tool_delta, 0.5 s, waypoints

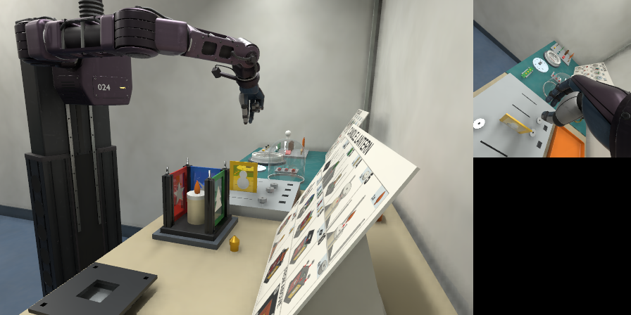R 32 67 897, 0 100 1, 29 0 96, 17, tips 13 25 105, 20 54 105, 6 54 105, -8 34 56, -18 33 50. Base. Camera 287, 0 20 98, 100 -2 0

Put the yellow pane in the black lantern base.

R500505501501500500501t500500500i500500500m500500501r500500499l500500500 B501486500
